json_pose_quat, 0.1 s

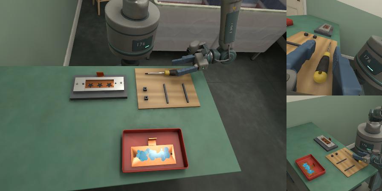R 459 11 74, -37 -89 -25, -92 38 0, 53. Base. Camera 818 -426 604, -41 33 -85, 47 88 11
{"arm": {"position": [0.459, 0.011, 0.074], "rotation": [0.507, 0.439, -0.659, 0.341], "gripper": 0.053}, "base": [0.000, 0.000, 0.000]}

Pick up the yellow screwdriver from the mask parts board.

{"arm": {"position": [0.459, 0.012, 0.070], "rotation": [0.508, 0.439, -0.660, 0.337]}}
